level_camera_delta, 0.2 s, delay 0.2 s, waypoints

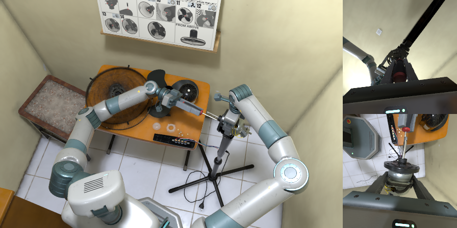R 231 1275 563, 2 100 -1, 52 0 86, 81. L 90 1306 644, 87 -2 -50, 37 69 62, 30. Base. Camera 2259, -3 90 44, 100 3 0

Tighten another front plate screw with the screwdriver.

R499500500500500500490 L504500499602496442490 B500500500
